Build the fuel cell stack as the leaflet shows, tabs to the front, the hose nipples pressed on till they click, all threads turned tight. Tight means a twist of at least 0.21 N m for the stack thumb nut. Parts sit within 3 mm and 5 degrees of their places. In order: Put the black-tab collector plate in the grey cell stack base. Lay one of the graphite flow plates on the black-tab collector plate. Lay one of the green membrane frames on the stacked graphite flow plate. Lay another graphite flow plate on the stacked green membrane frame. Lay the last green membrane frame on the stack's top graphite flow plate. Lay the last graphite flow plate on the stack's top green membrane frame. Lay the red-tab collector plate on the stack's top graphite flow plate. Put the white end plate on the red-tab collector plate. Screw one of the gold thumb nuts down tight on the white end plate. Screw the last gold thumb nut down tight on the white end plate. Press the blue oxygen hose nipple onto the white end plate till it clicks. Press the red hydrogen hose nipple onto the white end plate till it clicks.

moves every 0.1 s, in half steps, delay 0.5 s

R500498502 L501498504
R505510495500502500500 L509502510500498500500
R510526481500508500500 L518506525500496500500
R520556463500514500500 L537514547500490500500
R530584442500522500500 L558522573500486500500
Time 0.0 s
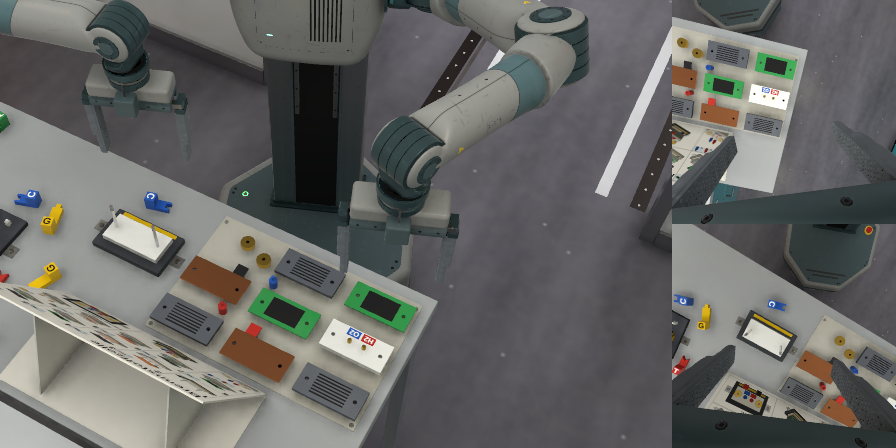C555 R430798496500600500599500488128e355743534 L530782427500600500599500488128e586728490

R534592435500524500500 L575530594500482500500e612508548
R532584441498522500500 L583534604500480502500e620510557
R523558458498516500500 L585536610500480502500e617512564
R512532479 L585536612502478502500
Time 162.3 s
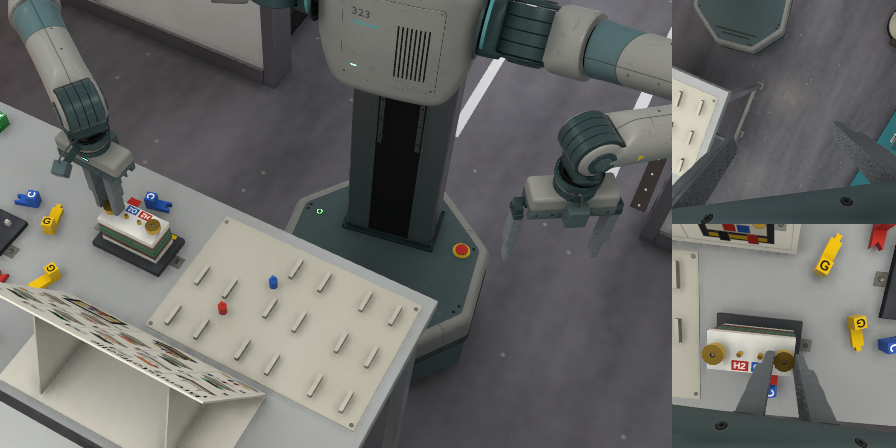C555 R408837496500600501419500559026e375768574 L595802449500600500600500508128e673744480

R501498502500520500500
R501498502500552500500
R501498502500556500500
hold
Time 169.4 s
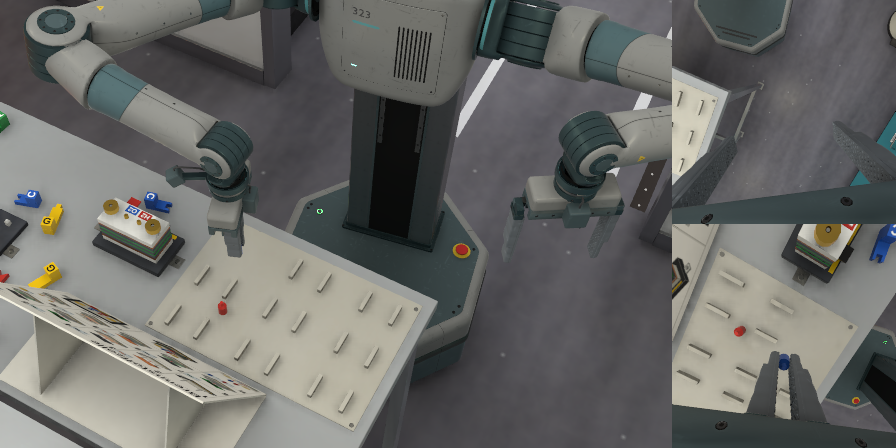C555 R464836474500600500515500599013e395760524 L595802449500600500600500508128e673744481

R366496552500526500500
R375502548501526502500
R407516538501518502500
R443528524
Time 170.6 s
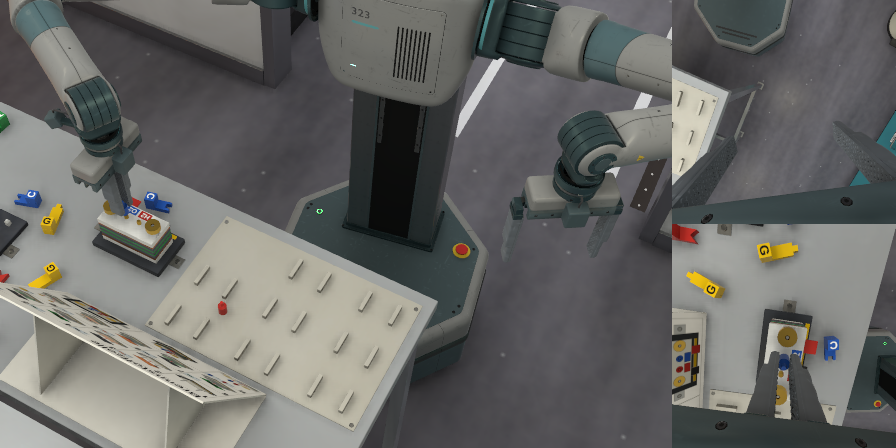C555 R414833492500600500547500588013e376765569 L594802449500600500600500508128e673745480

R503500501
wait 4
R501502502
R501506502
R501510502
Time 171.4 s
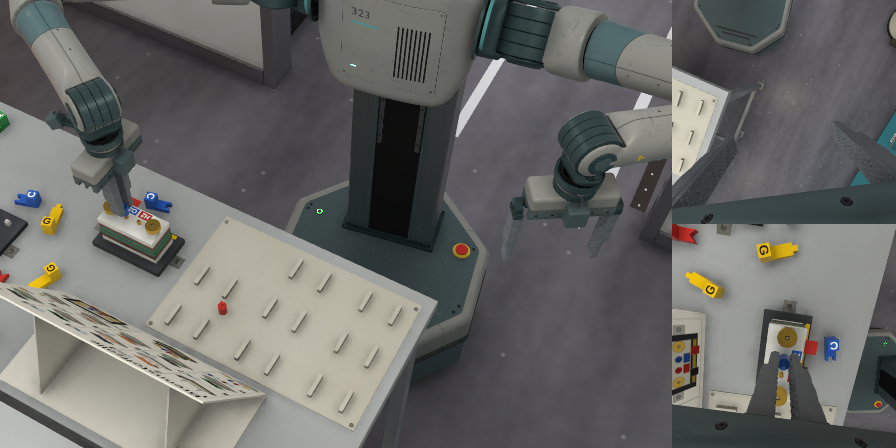C555 R414833492500600500547500588013e376765569 L595802449500600500600500508128e673745480

R501514502e502496495
R501514502e502496495
R501514502e500502496
Re500504496
hold
R501504502
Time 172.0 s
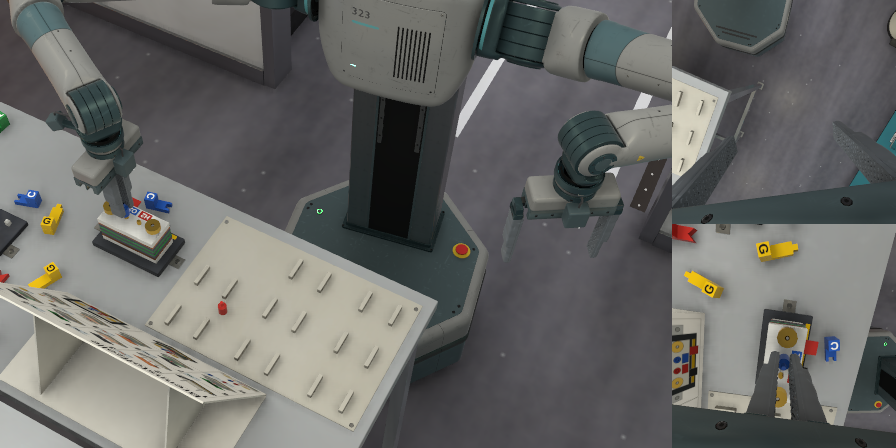C555 R414834492500600500547500588013e376766568 L595802449500600500600500508128e673745480

hold
hold
R501506502
R501510502
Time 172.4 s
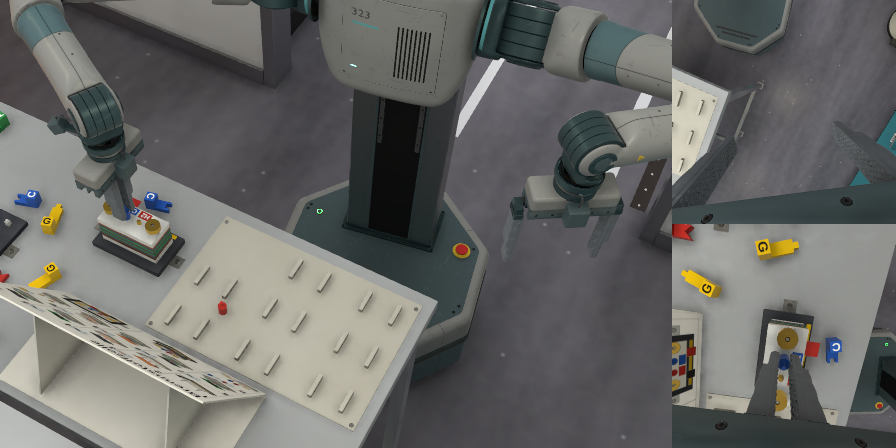C555 R414836492500600500547500588013e376765568 L595801449500600500600500508128e673744480

R501514502
R501520502
R501524502
R499530503
R499534503
R499538503
R499544503
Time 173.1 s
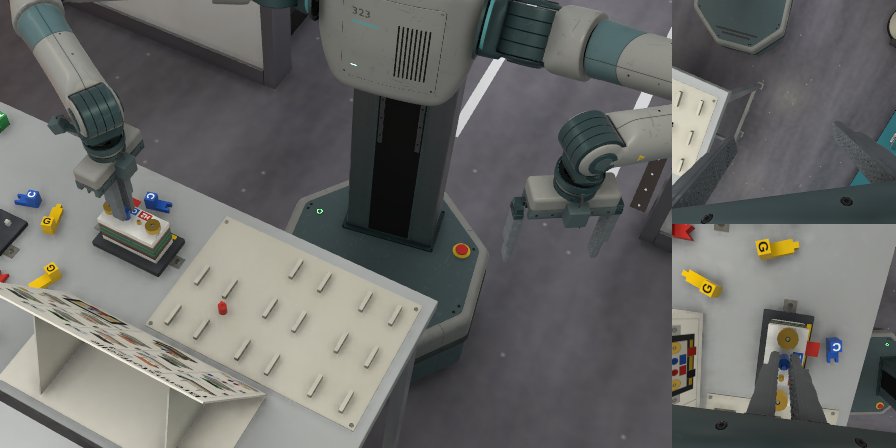C555 R414836492499600500547500588013e376765568 L595802449500600500600500508128e673745480

R499548503
R499550503
R499550503
R498502501
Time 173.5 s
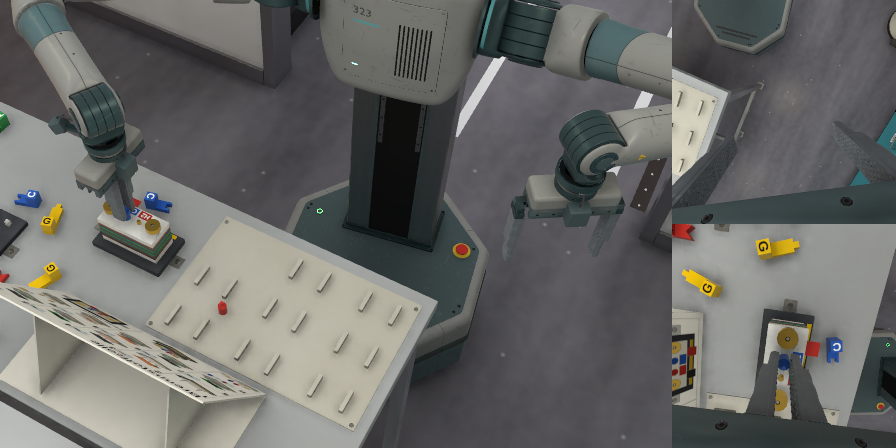C555 R414836492499600500547501588014e376766568 L595802449500600500600500508128e673744480

L495500498
hold
hold
hold
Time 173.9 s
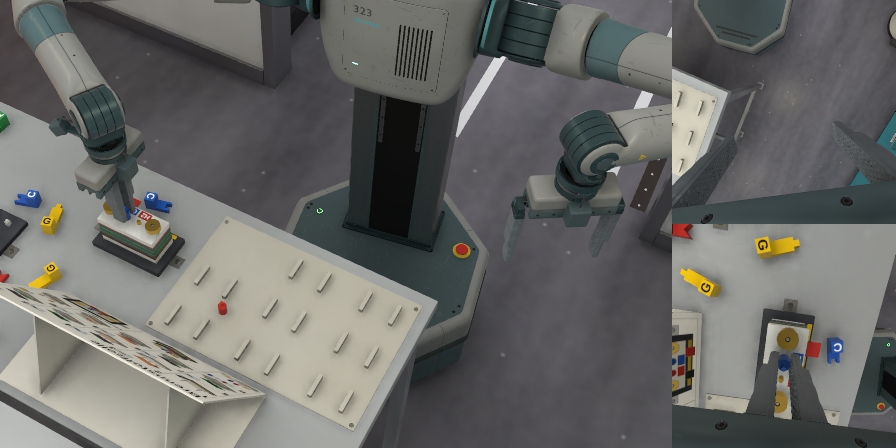C555 R414837492499600499547501588014e376766568 L595802449500600500600500508128e673744480

L502498504
R498500501
R501496502
R501492502
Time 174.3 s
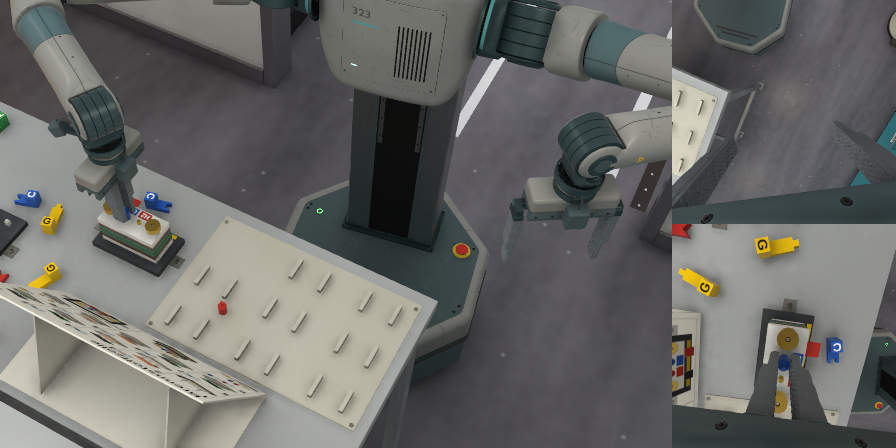C555 R414837492500600501547499588014e376766568 L594802449500600500600500508128e673745480

hold
hold
hold
R502498504
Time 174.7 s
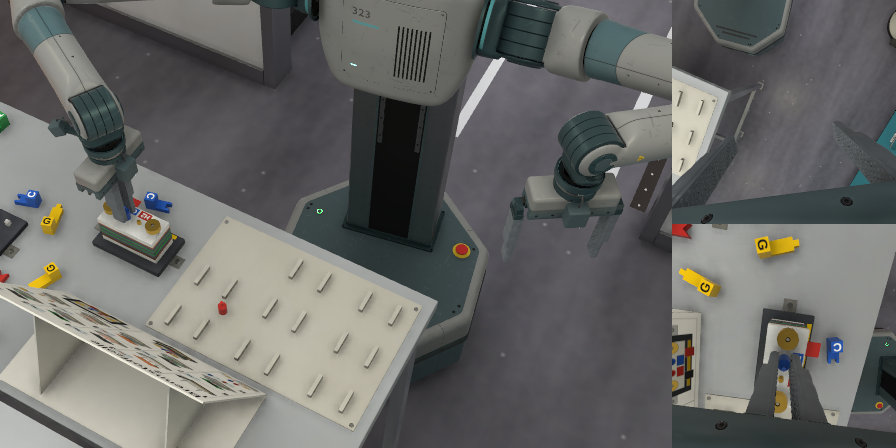C555 R414837492500600500547500588014e376766568 L595802449500600500600500508128e673745480

hold
hold
hold
R501498502500500500500
hold
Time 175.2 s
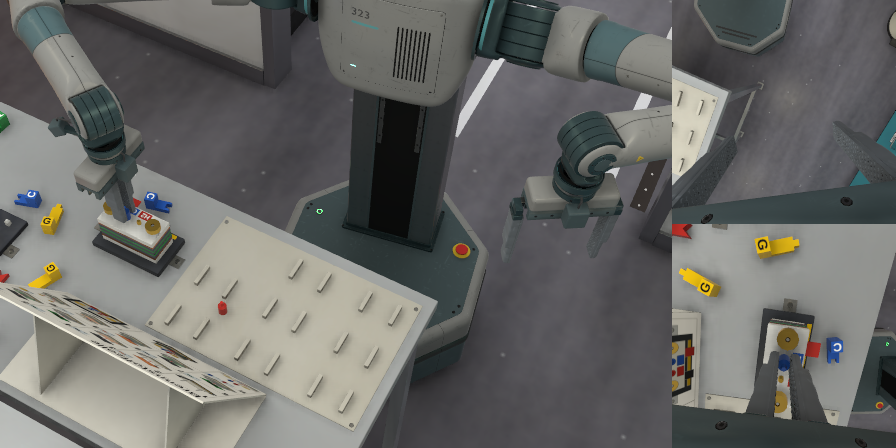C555 R414837492500600500547500588014e376766568 L594802449500600500600500508128e673745480

hold
hold
R501498502500500500516
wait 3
R501498502
R501484502
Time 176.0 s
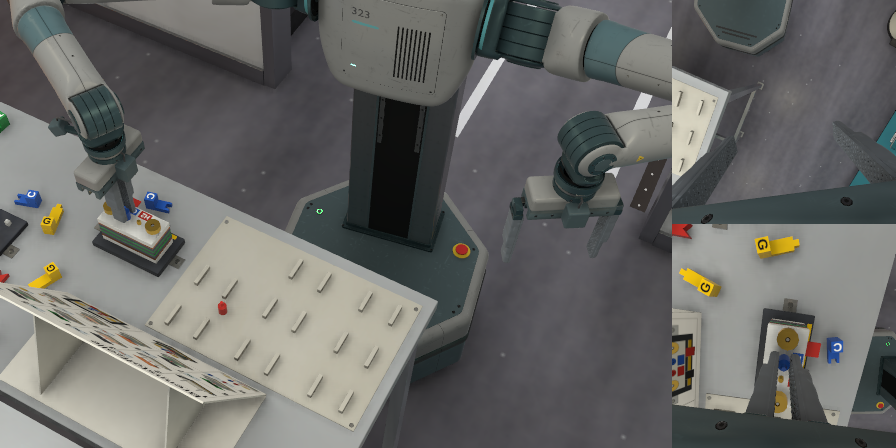C555 R414837492500600500547500588014e376766569 L594802449500600500600500508128e673745480

R501462502
R515442489
R536432473500498500500
R565446449500494500500
R588468432502492499500
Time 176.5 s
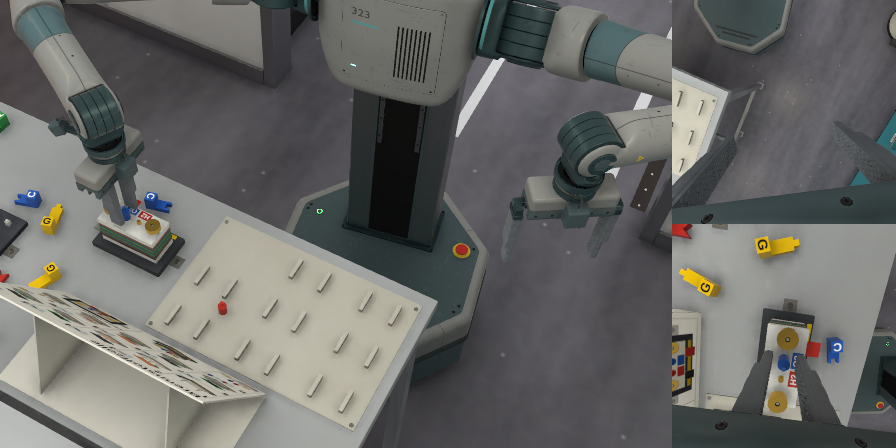C555 R414837492500600500547500588030e376766569 L594802449500600500600500508128e673745480

R603488418500490500500e542474374
R610502413500490500504
R610512413500490500500
R608526414500490500500
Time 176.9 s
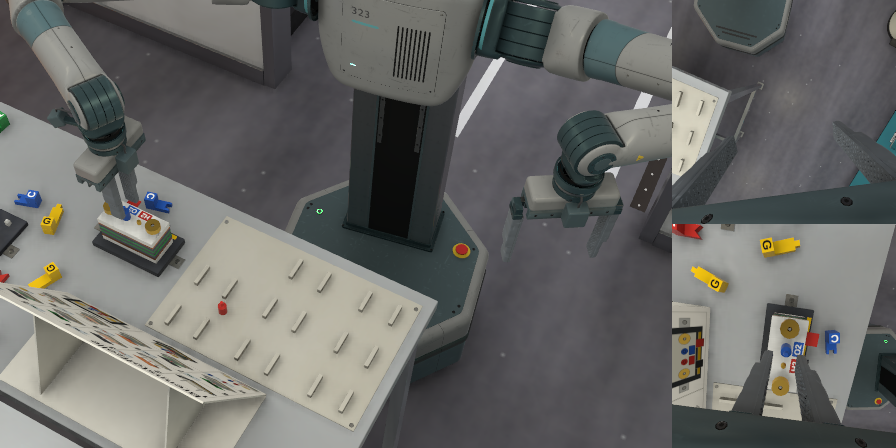C555 R418828489500600499546500589030e377763563 L594802449500600500600500508128e673745480

R603542418500490500500
R600558420497490499500
R592570423497490499500
R586580428497490499500e564538405
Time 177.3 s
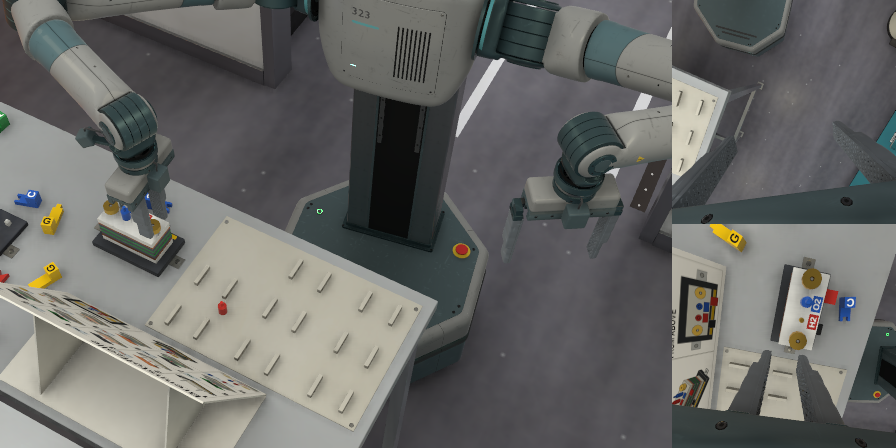C555 R435827475500600500541500591034e384759544 L595802449500600500600500508128e673745480

R567578443
R545570464
R521550484
hold
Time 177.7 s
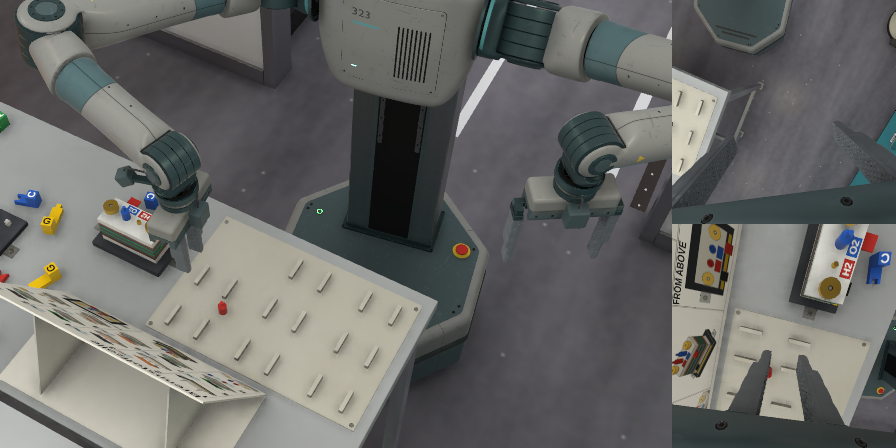C555 R451835462500600501536499593034e394762525 L595802449500600500600500508128e673745480

hold
hold
hold
R499512503
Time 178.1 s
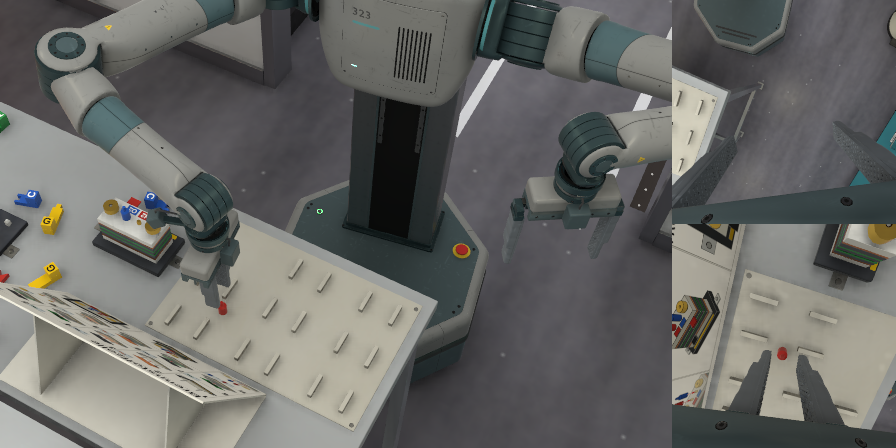C555 R460846454500600501533500594034e401767516 L595802449500600500600500508128e673745481

R499528503
R497540503
R497542503
R497530503
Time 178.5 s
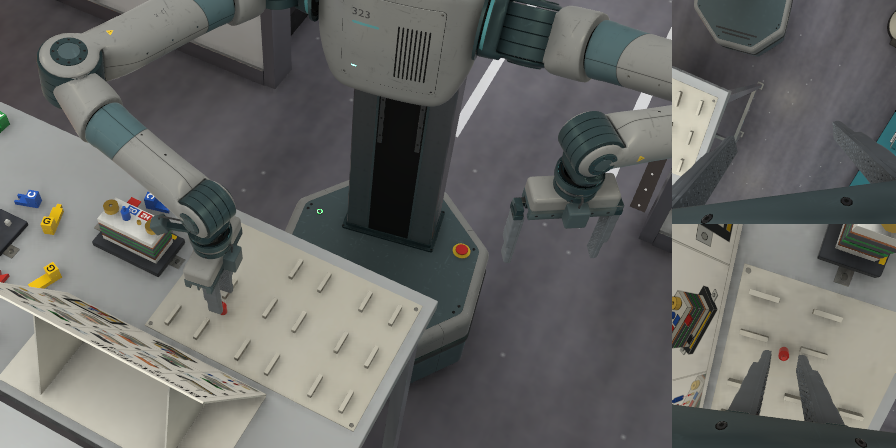C555 R460848454500600500533500594034e402769515 L595802449500600500600500508128e673745481

hold
hold
R501500502500500500473
hold
